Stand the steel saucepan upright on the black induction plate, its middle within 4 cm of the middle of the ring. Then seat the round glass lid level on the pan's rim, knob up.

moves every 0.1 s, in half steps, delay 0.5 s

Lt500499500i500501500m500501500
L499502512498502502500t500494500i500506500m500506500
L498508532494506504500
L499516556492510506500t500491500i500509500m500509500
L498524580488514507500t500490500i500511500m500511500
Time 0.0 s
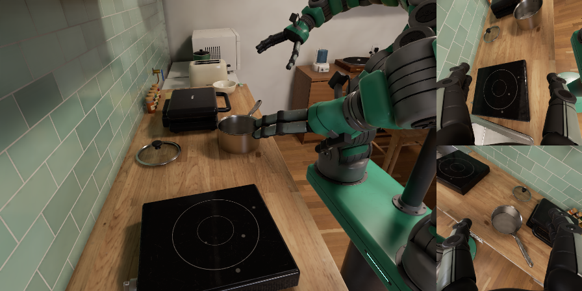C532 R549557490427559465441472576126t500425646i512574647m488574647e640509466 L533567360458564565589543515126t500575645i512426647m488426647e624512303

L495528596485516509500t500491500i500511500m500511500
L496530604483518509500t500492500i500511500m500511500
L496530606483518509500t500494500i500511500m500511500
L496530606483518509500t500494500i500511500m500511500
L494532606485518511500t500494500i500511500m500511500
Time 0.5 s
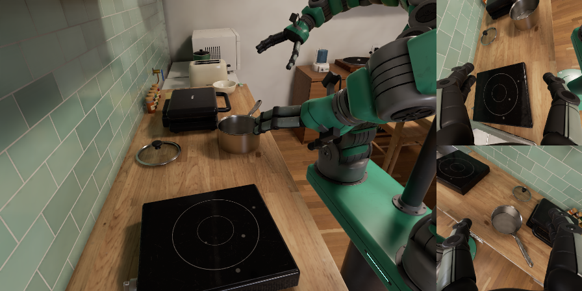C532 R549557490427559465441472576126t500425646i512574647m488574647e640509466 L533570368460566564588547507115t500567646i512435647m488435647e621511306

L496534606485518509500t500493500i500511500m500511500
L496532606485518509500t500492500i500512500m500512500
L496530606483518511500t500491500i500512500m500512500
L496532606483518511500t500491500i500511500m500511500
L496532606485518509500t500491500i500505500m500505500
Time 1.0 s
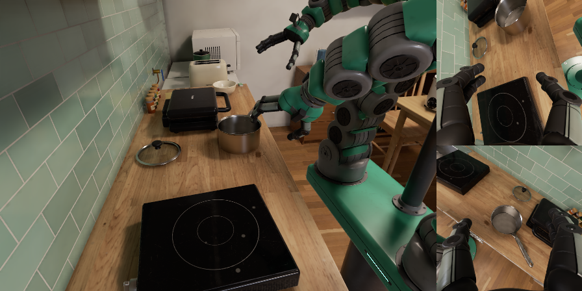C532 R549557490427559465441472576126t500425646i512574647m488574647e640509466 L531579399465573558582554482083t500554646i512453647m488453647e606505327

L494530606485518509500t500491500i500504500m500504500
L494534606485518509500t500489500
L494534606485518511500t500492498i500509498m500509498
L494540604483518511500t500498500i500501500m500501500
L497544590485518509500t500497500i500501500m500501500
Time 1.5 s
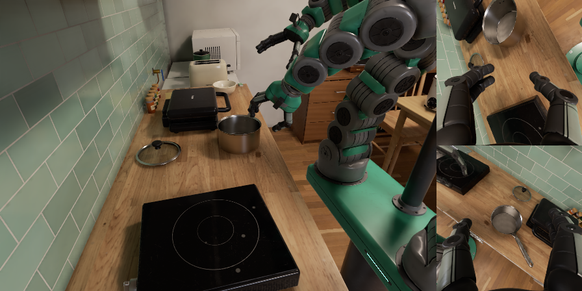C532 R549557490427559465441472576126t500425646i512574647m488574647e640509465 L530587428468579552573556460055t500541646i512469647m488469647e596505355

L496548576488516507500i500497501m500497501
L497548554490512505500t500498500i500498500m500498500
L498546532494510506500
L499532516498506504500
L500522508498504502500
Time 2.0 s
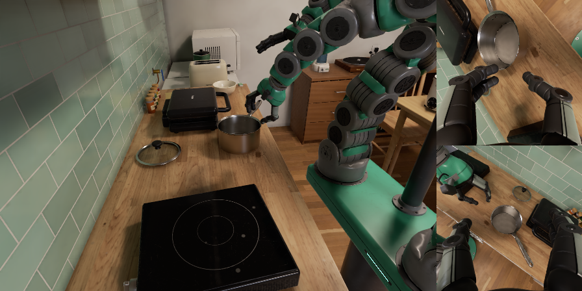C532 R549557490427559465441472576126t500425646i512574647m488574647e640509465 L529597455468584544559554440042t500532646i512473646m488473646e591510384

L498514502
L498506500
hold
hold
L500504500t500499500
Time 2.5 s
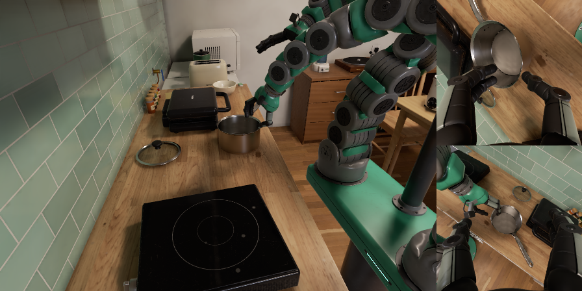C532 R549557490427559465441472576126t500425646i512574647m488574647e640509466 L529607464469586541553552432042t500530646i512471647m488471647e588515395

L500516498t500497500i500502500m500502500
L500532498t500491498i500507499m500507499
L502552498t500495500i500505500m500505500
L502568498t500495500i500505500m500505500
L500568498t500497501i500504501m500504501
L500560500t500496500i500504500m500504500
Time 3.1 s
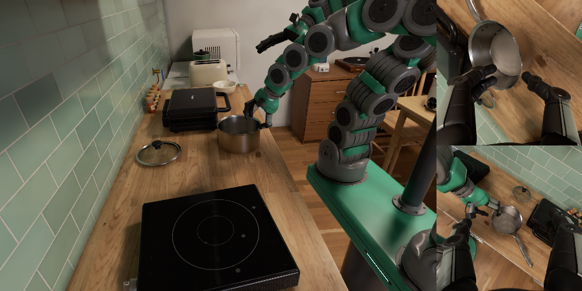C532 R549557490427559465441472576126t500425646i512574647m488574647e640509466 L528609464469586541552552432041t500529646i512471647m488471647e587517396

L500550500t500496500i500505500m500505500
L500542498t500494499i500505499m500505499
L500532500t500485494i500512496m500512496
L500522500t500497500i500504500m500504500
L500510500t500499502i500503501m500503501
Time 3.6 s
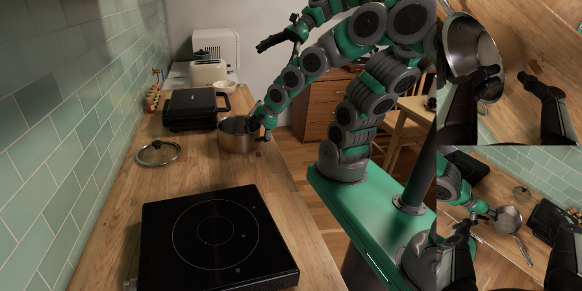C532 R549557490427559465441472576126t500425646i512574647m488574647e640509466 L528626464469586541552552432026t500521645i512478647m488478647e582524400

Lt500502503i500496502m500496502
L500500500t500498502
Lt500495500m500497500
Lt500495500
Lt500494500
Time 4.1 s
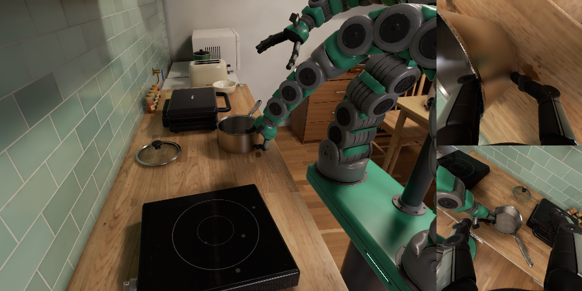C532 R549557490427559465441472576126t500425646i512574647m488574647e640509466 L528633464469586541552551432010t500513644i512486646m488486646e580528402

Lt500494497i500505498m500505498
Lt500495497
Lt500495497i500506499m500506499
hold
Lt500495498
Lt500494498i500504499m500504499
Lt500493497i500505498m500505498
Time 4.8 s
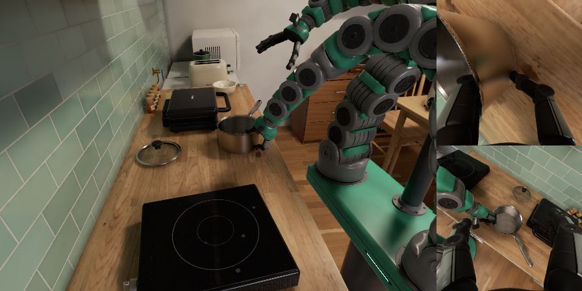C532 R549557490427559465441472576126t500425646i512574647m488574647e640509466 L528633463469586541552551432005t500507645i512485646m488484646e580528402

L500494500t500493497i500506498m500506498
L500480500t500492497m500507498
L500460498t500491496i500507498
L498442492t500490495i500507497m500508497
L495432484t500488494i500507497
L496428472t500485493
L494436468i500508497
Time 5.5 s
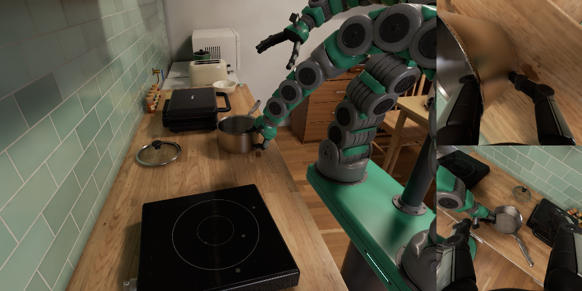C532 R549557490427559465441472576126t500425646i512574647m488574647e640509466 L528633464469586540552551432002t500506645i512487646m488487646e580528402

L494450468t500484492i500510496m500507498
L495464476t500483491m500508497
L497472482
L497480488t500482490i500511495m500510496
hold
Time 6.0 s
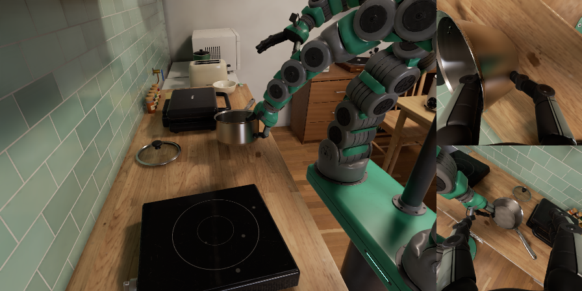C532 R549557490427559465441472576126t500425646i512574647m488574647e640509466 L528617459469586540552550431003t500508645i512487646m488488645e584520395

Lt500481490i500513495m500511496
hold
L502496500506500502500t500480489i500514494m500512495
hold
Lt500479488i500515493m500513494
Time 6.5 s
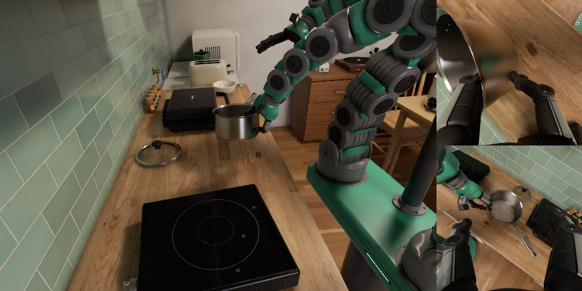C532 R549557490427559465441472576126t500425646i512574647m488574647e640509466 L527610454469587540552550431002t500507645i512488646m488488645e585515388

L498496492504498502500
L495494476506498502500t500478488i500516493m500515494
L492490454506496502500t500477487i500517492
L490486429506492502500
L487486409506492502500t500476486i500518491m500516493
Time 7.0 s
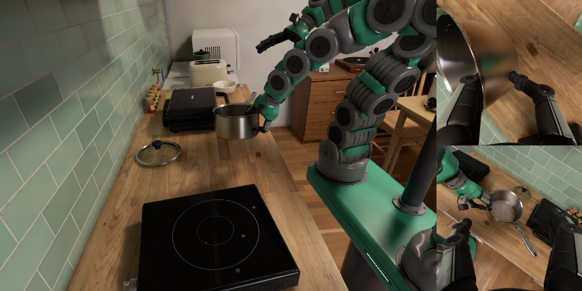C532 R549557490427559465441472576126t500425646i512574647m488574647e640509466 L527610454469586540552551432001t500507644i512488646m488488645e585515387

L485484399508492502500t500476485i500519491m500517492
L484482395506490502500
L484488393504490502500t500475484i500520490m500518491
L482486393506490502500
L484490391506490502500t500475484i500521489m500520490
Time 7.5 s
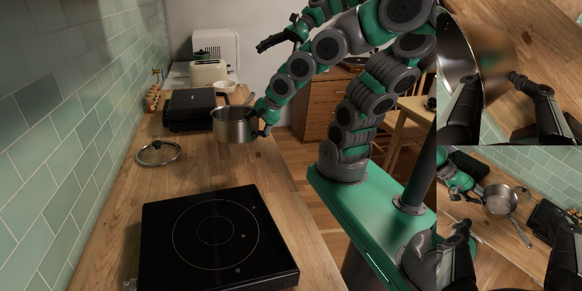C532 R549557490427559465441472576126t500425646i512574647m488574647e640509466 L525608441467585541555552435001t500506644i512488646m488488645e586513379

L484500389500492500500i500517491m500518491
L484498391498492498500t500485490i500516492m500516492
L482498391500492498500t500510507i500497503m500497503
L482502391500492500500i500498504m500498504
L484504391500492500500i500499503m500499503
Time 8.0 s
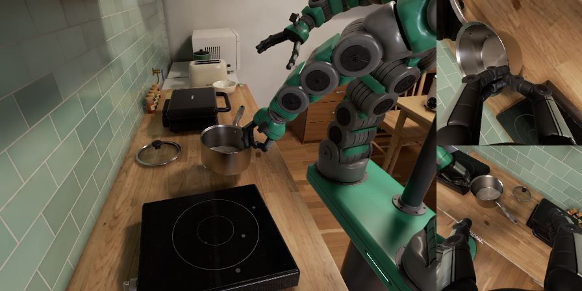C532 R549557490427559465441472576126t500425646i512574647m488574647e640509466 L520604410462582542560557443000t500495638i512494643m488494643e588510349

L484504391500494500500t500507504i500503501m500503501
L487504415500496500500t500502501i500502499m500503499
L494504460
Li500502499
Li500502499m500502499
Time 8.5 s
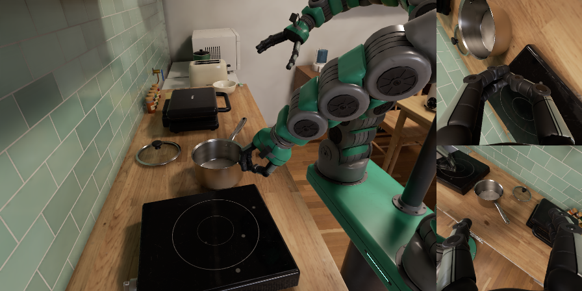C532 R549557490427559465441472576126t500425646i512574647m488574647e640509466 L516604383459582541563557448000t500499642i512493646m488492646e590511331

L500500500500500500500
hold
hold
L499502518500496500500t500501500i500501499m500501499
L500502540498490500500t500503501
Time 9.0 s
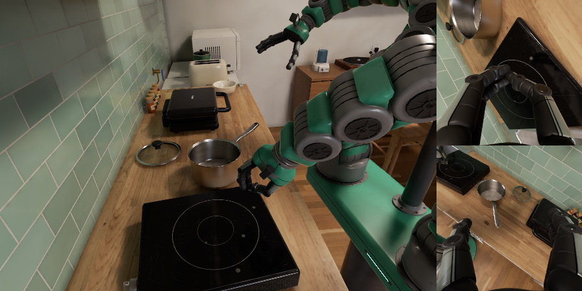C532 R549557490427559465441472576126t500425646i512574647m488574647e640509466 L514604369458581540564558450000t500502644i512494646m488493647e592514318

L501504564498484498500t500511502i500494500m500494500
L499506584498480498500t500507502i500497501m500498501
L499506596496478498500t500510501i500492501m500493501
L499506602496478498500t500512500i500489500m500489500
L497508602498476498500t500516500i500484500m500484500
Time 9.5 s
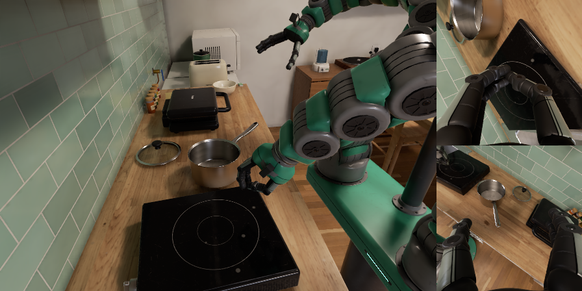C532 R549557490427559465441472576126t500425646i512574647m488574647e640509466 L514604372458582539565558451000t500502644i512494646m488494646e592514320

L497506602498476500500t500516500i500484500m500484500
L497502598498478500500i500489500
L499506592498480498500
L500506580498482498500
L498504566498486500500
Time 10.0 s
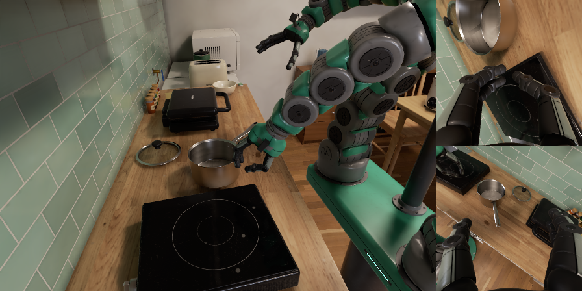C532 R549557490427559465441472576126t500425646i512574647m488574647e640509465 L513606399453584526577554464021t500520646i512482647m488482647e593510360

L500506546498490500500
L498502534500494500500
L501502520502496498500
L499500510
L500500506500498500500
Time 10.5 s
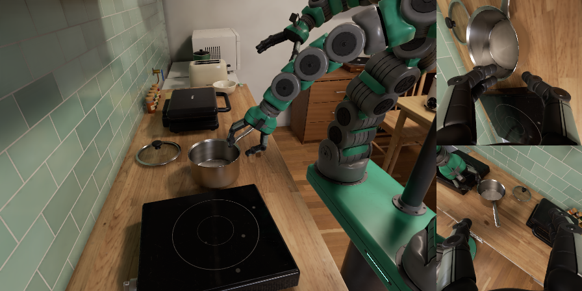C532 R549557490427559465441472576126t500425646i512574647m488574647e640509465 L513607420450585514582552477042t500530646i512471647m488471647e598516387

L500500502
hold
hold
L500514500t500497500i500503500m500502500
L500532498t500494499i500504499m500505499
